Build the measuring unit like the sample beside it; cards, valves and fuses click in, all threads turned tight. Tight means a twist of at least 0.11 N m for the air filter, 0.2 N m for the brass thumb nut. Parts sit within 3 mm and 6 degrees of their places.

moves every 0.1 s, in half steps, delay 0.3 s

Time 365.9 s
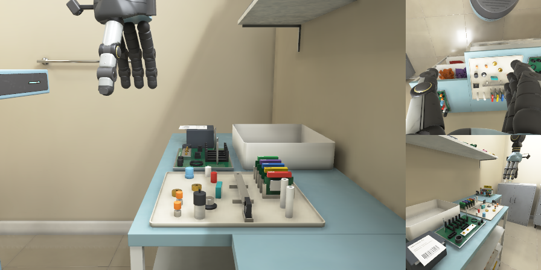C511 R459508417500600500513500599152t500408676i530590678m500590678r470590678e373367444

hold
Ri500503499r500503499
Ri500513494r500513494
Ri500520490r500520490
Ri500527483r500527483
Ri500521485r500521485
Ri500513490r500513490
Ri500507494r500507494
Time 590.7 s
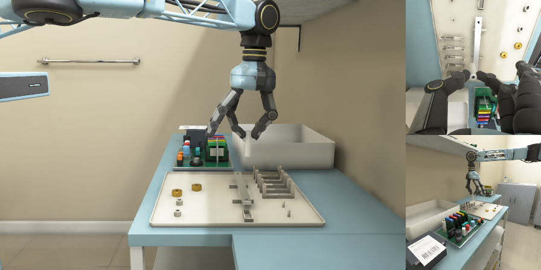C511 R526541469495600499400495501010t500482675i530599675m500515677r470599675e430466411

R464488594e516490525
R467490590e519492529
R470492583e519496528
R472494574
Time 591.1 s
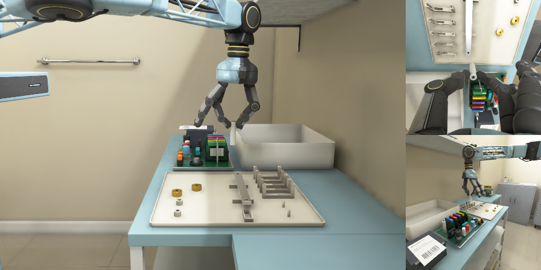C511 R518538490495600500400495501010t500482675i530599675m500515677r470599675e433463416

R476496563
R481500550
R486504538
R492504520
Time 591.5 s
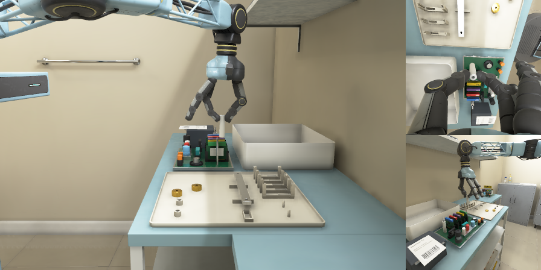C511 R512537506495600500400495501010t500482675i530599675m500515677r470599675e437462422

hold
hold
hold
hold
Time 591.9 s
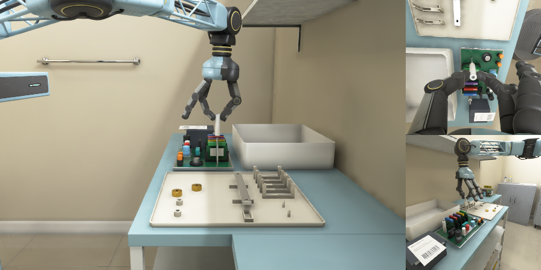C511 R510538511495600500400495501010t500482675i530599675m500515677r470599675e439462424

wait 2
R500502500502500498500
R500506500
R498508498
R498512500
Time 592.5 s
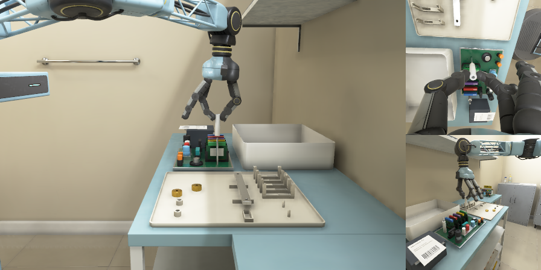C511 R510538511495600500400495501010t500482675i530599675m500515677r470599675e439462424

R500522500
R500532500e504524501
R500538500
R500540500
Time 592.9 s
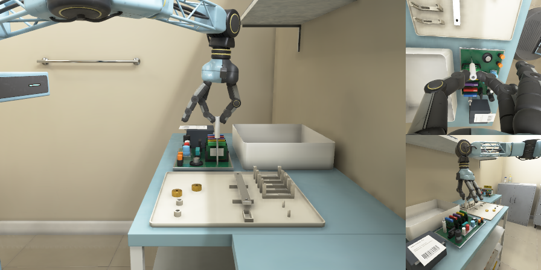C511 R510540511496600501400496501010t500482675i530599675m500515677r470599675e438463423

R500538500
R500538500
R500538500
R498540500
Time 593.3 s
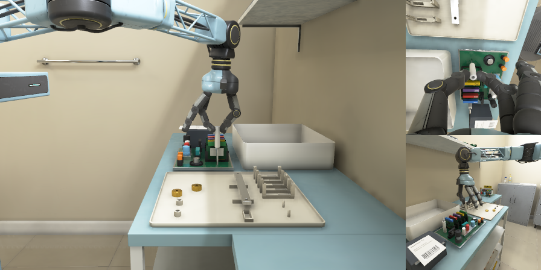C511 R510549511495600501400495501010t500482675i530599675m500515677r470599675e439469423

R498540500
R500536500e502524502
R502522500e500520498
R500510500
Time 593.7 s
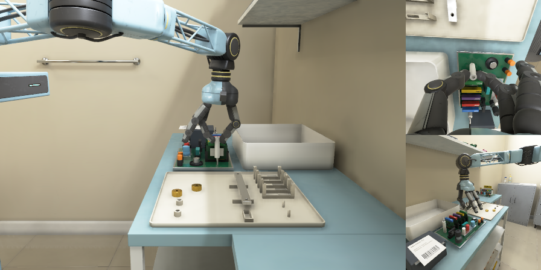C511 R510558511495600501400495501010t500482675i530599675m500515677r470599675e439473423

hold
hold
hold
R500500500500502500500t500511496i500499500m500483494
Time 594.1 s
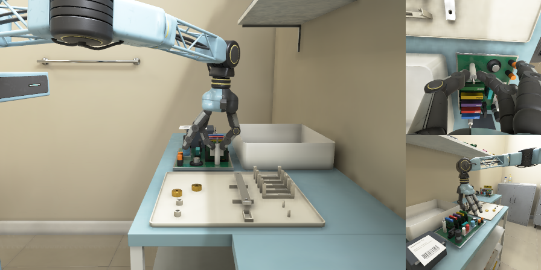C511 R510561511496600501400496501010t500482675i530599675m500515677r470599675e440475423

R500498500500504500500t500504499i500499500m500494498
Rt500499500i500501500m500500499
Ri500501500m500500499
Rt500499500m500500499
Rt500499500m500501500
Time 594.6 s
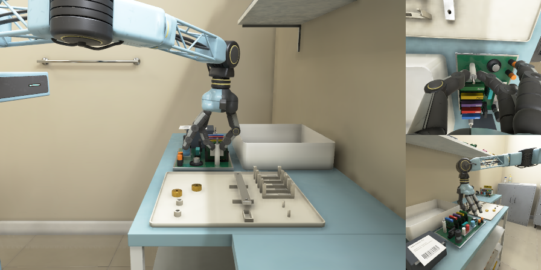C511 R510561511496600501400496503012t500481676i530598675m500516678r470599675e440475423

R500500500500498500500t500497500m500502500
R500498500500496500500t500493499i500508495m500507500r500508495
R500492500t500494500i500514491m500506500r500514491
R500484500t500497500i500515490r500519487
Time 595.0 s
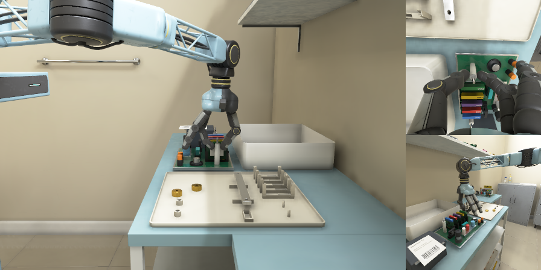C511 R510561511496600501400496503015t500479676i530599675m500517678r470599675e440475423

R498474500i500515489r500515489
R500466498i500512491r500511491
R502458491i500509493r500507494
R505458478
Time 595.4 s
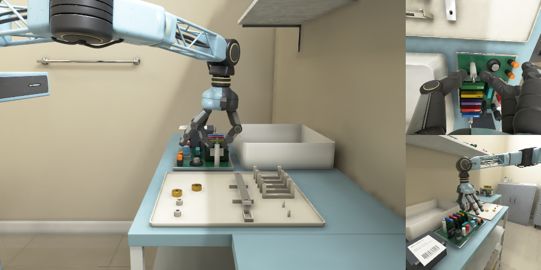C511 R510560511496600501400496501026t500474676i530611667m500523678r470612667e440474423

R512472452500500498500
R518486426r500501499e475500461
R524500406500500498500
R526512398500500498500
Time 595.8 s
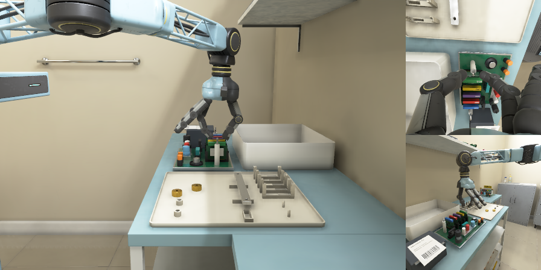C511 R511551508496600501400496501027t500474676i530624657m500524678r470624658e437468420

R525520396499500496500
R524524398e470516460
R523530402499500496500e471524462
R521536413
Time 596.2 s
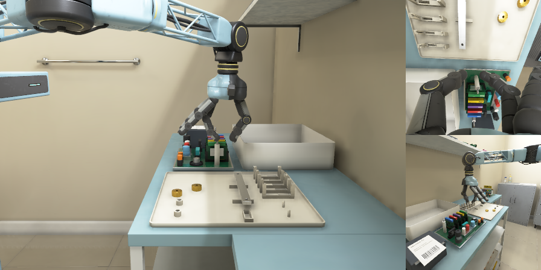C511 R516551488498600500400498501027t500474676i530624657m500524678r470624657e430470411

R518538426
R515538441
R509538461497500497500
R505534478
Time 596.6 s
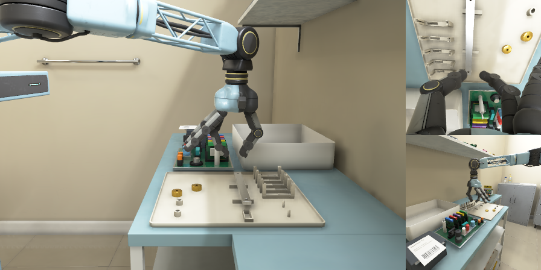C511 R521558467499600501400499501027t500474676i530624657m500524678r470624657e425475404

R502522489
R501508496500502500500
hold
hold
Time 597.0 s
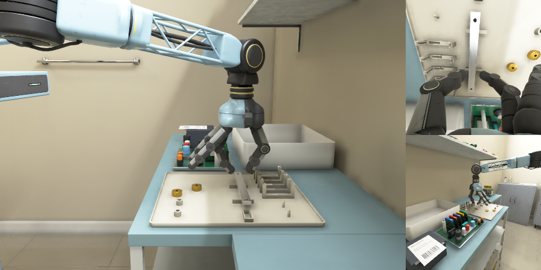C511 R523565460501600500400501501027t500474676i530624657m500524678r470624657e424477403

hold
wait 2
R500520500
R500540500
R500540502e503528503
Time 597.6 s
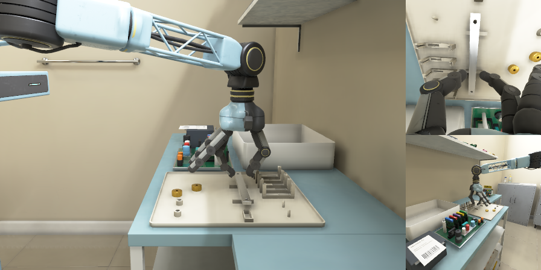C511 R523566460501600500400501501027t500474676i530624657m500524678r470624657e424478403

R500526502
R498512500
hold
hold
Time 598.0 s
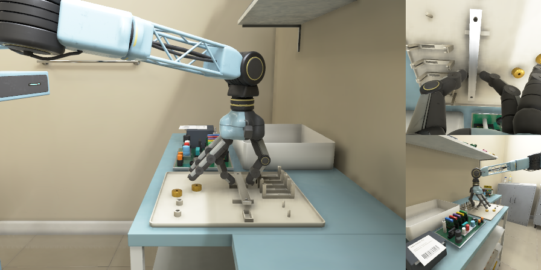C511 R523572460500600500400500501027t500474676i530624657m500524678r470624657e424481403

R500500500
Rt500501500m500499500
Rt500504500m500496500
hold
Rt500504500m500496500
Rt500505500m500496500
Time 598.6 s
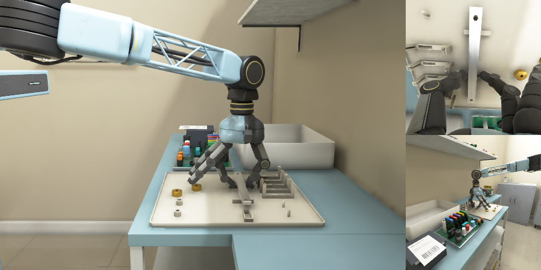C511 R523574460501600500400501501026t500474676i530624657m500523678r470624657e424483403

Rm500496500
Rt500503499m500495499
Rt500512495i500497502m500481492r500496504
Rt500520490i500493506m500469484r500493506
Rt500521490i500493506m500468483r500493506
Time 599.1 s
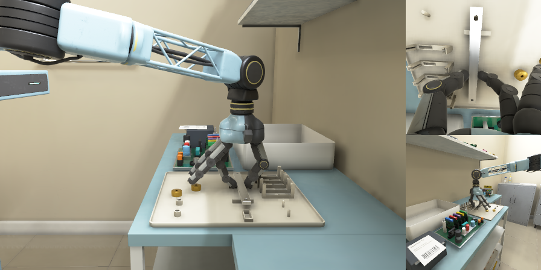C511 R523574460501600500400501501017t500479676i530624657m500519678r470624657e424483403

R500496500t500515494i500492506m500477489r500492506
R500480502t500510497i500492506m500483493r500492506
R499462504i500492506r500492506
R496448517t500510496i500492505r500492505
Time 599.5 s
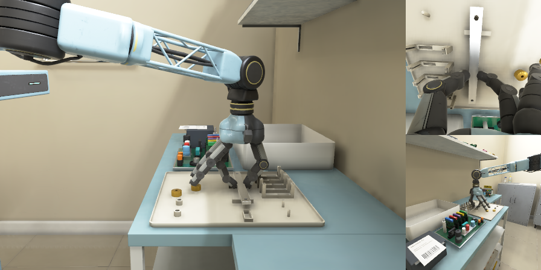C511 R523574460501600500400501501013t500481675i530619662m500517677r470619662e424483403

R494442534t500512495m500480492r500492505
R491440560t500515493m500476489r500492505
R487444579t500518492i500495503m500472486r500492504e520472524
R486452591t500520491i500494503m500469484e523478530
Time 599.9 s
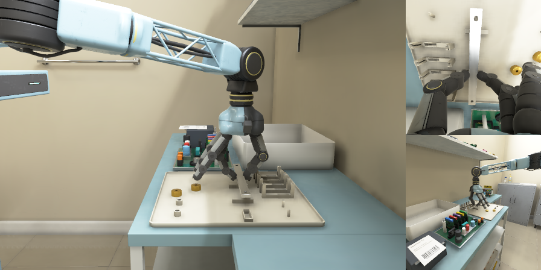C511 R522566462501600500400501501014t500480675i530607671m500517677r470608670e425476403

R485460596500500500500t500522490m500465481r500496502e529482536
R484464600t500525488i500496502m500461478r500496502e532482542
R484468602i500496502r500496502
R483474603m500462478r500497501
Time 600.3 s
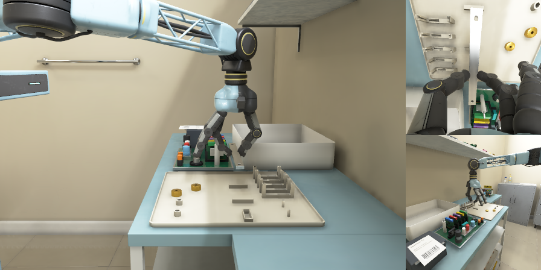C511 R520555479501600500400501502013t500481675i530601674m500517677r470599675e430471410

R483480604
R483484604e533494554
R483486604e534500558
R484490598500500498500e531502556
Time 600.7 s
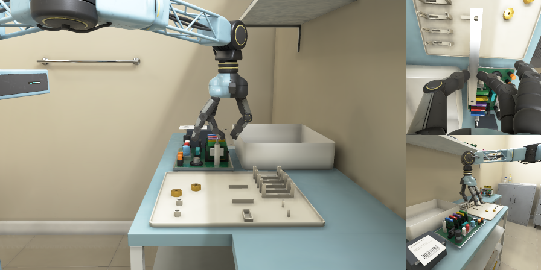C511 R517549499501600499400501502013t500481675i530597676m500517677r470595676e435468417

R484494592e529498557
R486502581
R489508568
R493516551
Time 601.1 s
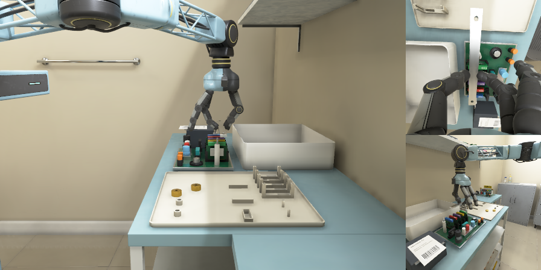C511 R513546521502600499400502502013t500481675i530596676m500517677r470595676e443467430

R495520534
R497514515502500500500
R497504505
hold
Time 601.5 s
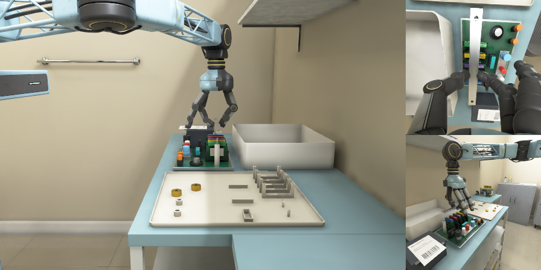C511 R511549537502600499400502502013t500481675i530596676m500517677r470595676e448468441

R500498500
hold
hold
hold
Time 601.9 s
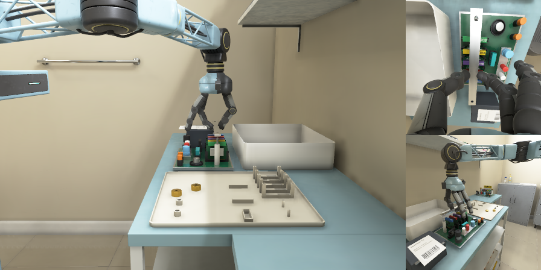C511 R510550538502600500400502502013t500481675i530596676m500517677r470595676e448468441

R500506500496500501500
R500512500492502502500
hold
R500502500496500501500
hold
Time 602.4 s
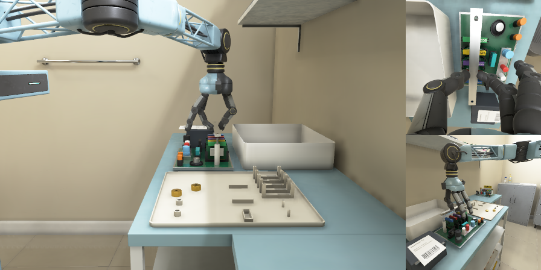C511 R511551538501600497400502502013t500481675i530596676m500517677r470595676e449468443

hold
hold
hold
hold
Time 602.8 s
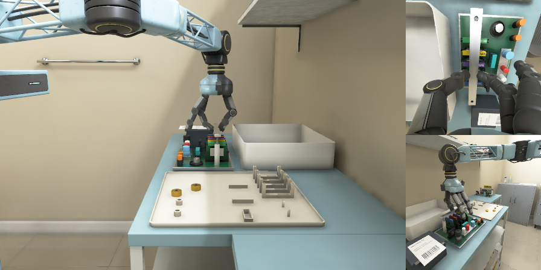C511 R511552538501600496400501502013t500481675i530596676m500517677r470595676e449468444

R500502500
R500504500
R500506500
R500510500
R500522500
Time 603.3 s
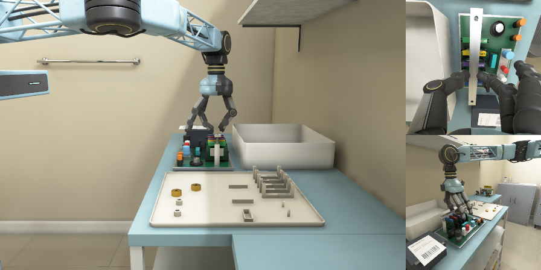C511 R511552538501600496400501502013t500481675i530596676m500517677r470595676e449468444

R500532500
R498524500
R498510500e499514496
Re500508498
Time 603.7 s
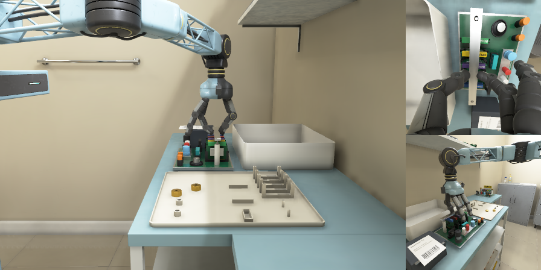C511 R511557538501600495400501502013t500481675i530596676m500517677r470595676e450470445

hold
hold
hold
R500500500500498500500t500512495m500479491
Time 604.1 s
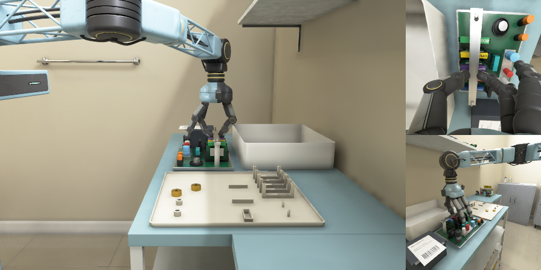C511 R510558538501600496400501502013t500481675i530596676m500517677r470595676e450472444

R500500500500496500500t500499500m500499500
Rm500501500
R500500500
Rt500500499
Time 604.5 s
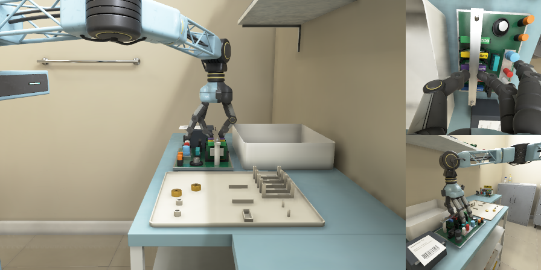C511 R510558538501600496400501501015t500480675i530596676m500518677r470595676e450472444

Rt500499500m500501500
R500500500500502500500t500495500i500502499m500505500r500502499
R500496500500504500500t500490500i500515492m500510500r500515492
R500492500t500489501i500520488r500520489
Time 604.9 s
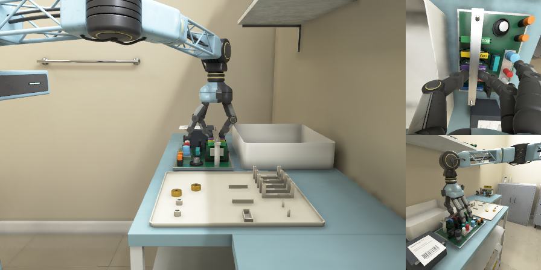C511 R510558538501600496400501500018t500478675i530596676m500520677r470595676e450472445

R500484500t500493501i500520487m500505501r500520488
R500476500t500498501i500514489r500515489
R500468498500498500500t500501500r500510492
R497464486500492500500t500501500i500505495m500499500
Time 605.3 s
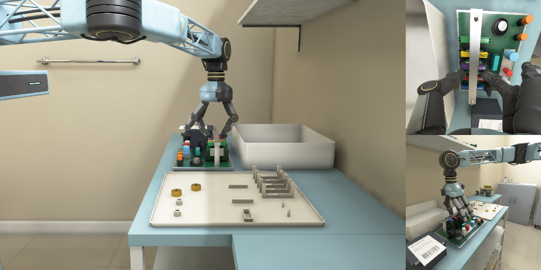C511 R511556538501600496400501502037t500469675i530615665m500529678r470614666e449471445

R494464473500484500500r500505496
R489472451500468500500i500502498e478492450
R486482431502454502500
R483492416502444502500r500502498
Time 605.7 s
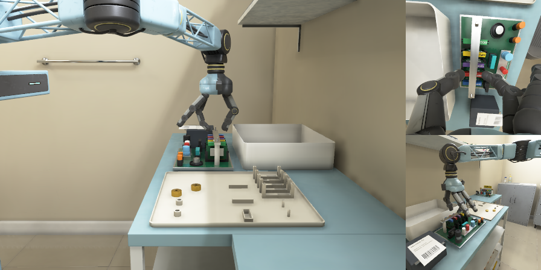C511 R510550537501600496400501498037t500469676i530623658m500529678r470623659e449467443

R480496406500438502500
R480502404500436502500
R480508402500436502500e451512421
R480514402500436502500e447516422
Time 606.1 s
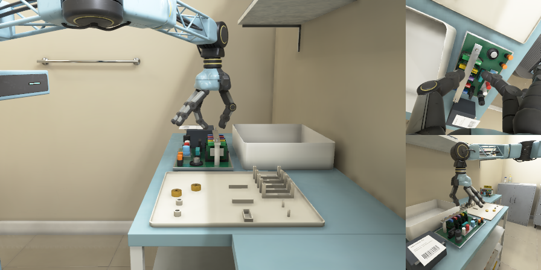C511 R506546519503600497410501457036t500469676i530625657m500529678r470623659e440465426

R480516404500436502500e446518426
R482516404500436502500
R480520404500436502500
R480526404500436502500
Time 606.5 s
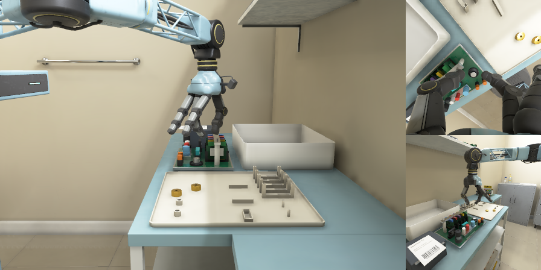C511 R502549498502600499440501420036t500469676i530625657m500529678r470623659e429468409

R480530406500436502500e444518445
R481534410498440502500e448526450
R484536420498446500500
R487536433500456500500
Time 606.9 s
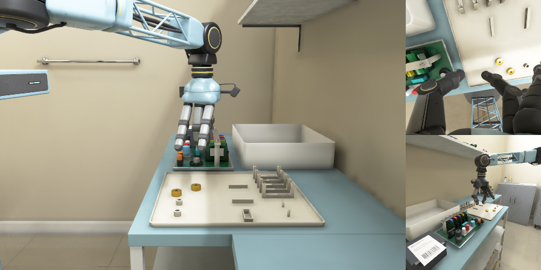C511 R498553480502600501478501402036t500469676i530625657m500529678r470623659e419470398

R488540447500466500500
R492538465498476500500
R496534482498486500500
R498522492
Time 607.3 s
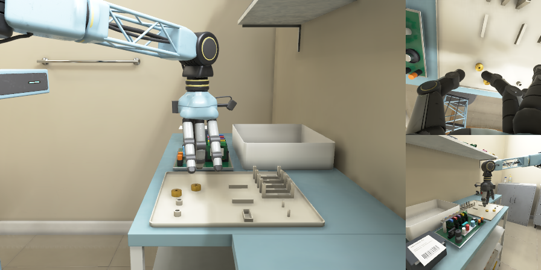C511 R494562462501600501519501402036t500469676i530625657m500529678r470623659e407476387

hold
R500498500500500500500
hold
hold
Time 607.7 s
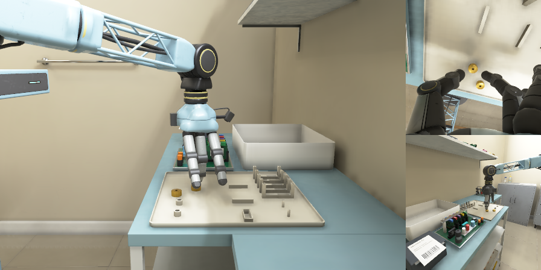C511 R494567459500600500525500403036t500469676i530625657m500529678r470623659e406478387

hold
hold
R500522502
R500540502
R500540502e504530499
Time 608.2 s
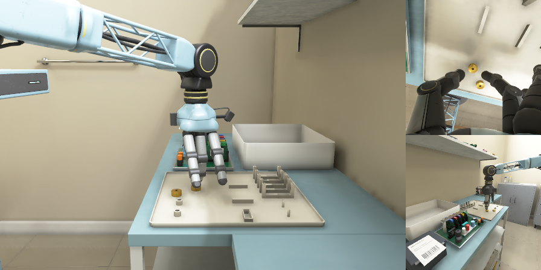C511 R494567460500600500525500403036t500469676i530625657m500529678r470623659e406477387

R500526500e498524498
hold
R500502500
hold
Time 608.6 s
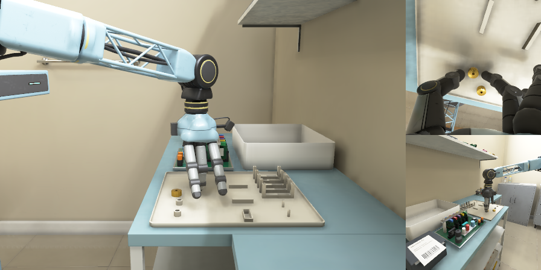C511 R494574460500600500525500403036t500469676i530625657m500529678r470623659e407481387

hold
Rt500501500m500498500r500502498
Rt500505500m500495500
Rm500495500
Rt500505500m500495500
Rt500505500m500495500
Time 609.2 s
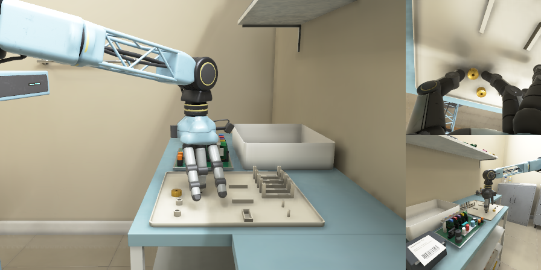C511 R494575460500600500525500403035t500469676i530625657m500528678r470622659e407483387

Rt500505500m500495500
Rt500505500m500495500
Rt500502499i500499501m500496498
Rt500506498i500496504m500489496r500499500
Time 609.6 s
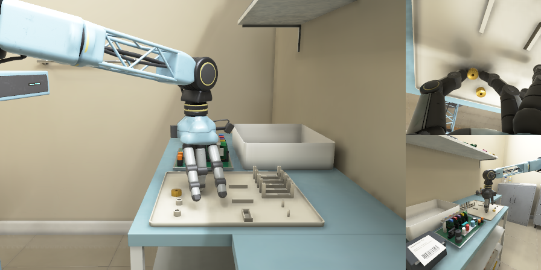C511 R494575460500600500525500403024t500475676i530625657m500522678r470622660e407483387

Rt500510496i500493506m500483493r500495504
R500496500t500511496i500492506m500483493r500493506
R500482502t500512496i500492506m500483494r500494504
R502464508i500492506r500495503
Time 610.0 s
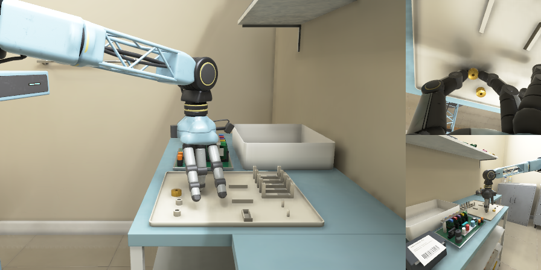C511 R494575460500600500525500403021t500476676i530623659m500520678r470619662e407483387

R503452524i500492505r500496503
R507448541t500511496i500492505r500492505e522476517
R510448563i500492505r500494504
R514452577i500492505r500497501
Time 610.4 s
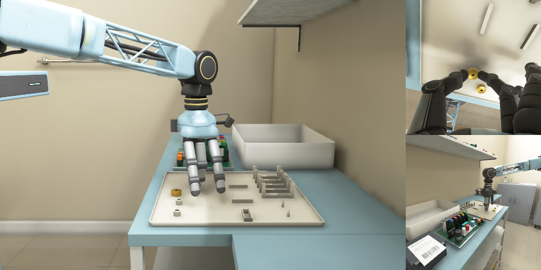C511 R494570461500600500525500403020t500477676i530612667m500520678r470610668e407480387

R516456589i500492505r500498501e552484546
R515460593i500492504r500497501
R516468595r500495502
R517470599e557490563
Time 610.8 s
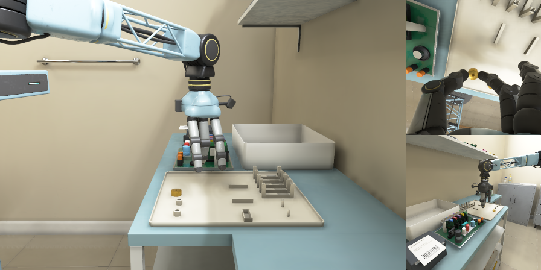C511 R497558478500600500525500403020t500477676i530601673m500520678r470604672e417474396

R517474601i500498501r500495502
R517478599r500495502
R517480599
R515482599e550498573
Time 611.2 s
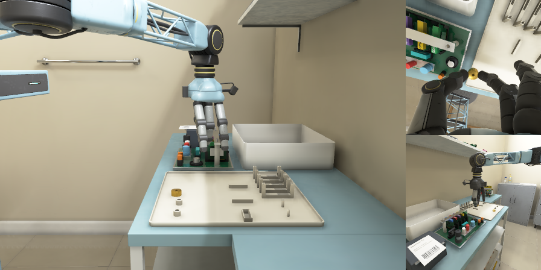C511 R500552496500600500525500403020t500477676i530596676m500520678r470599674e426472405

R517484599e545504572
R517486601
R517490601
R517492601
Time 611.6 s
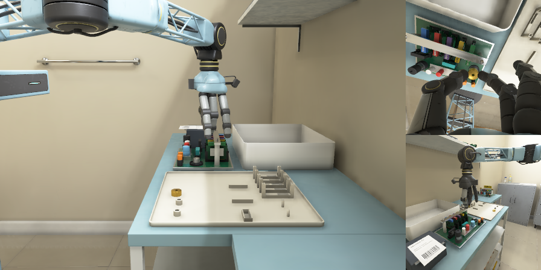C511 R504548520500600500525500403020t500477676i530595676m500520678r470595676e440470425

R515496593e535508580
R514498587
R513504575
R510508563
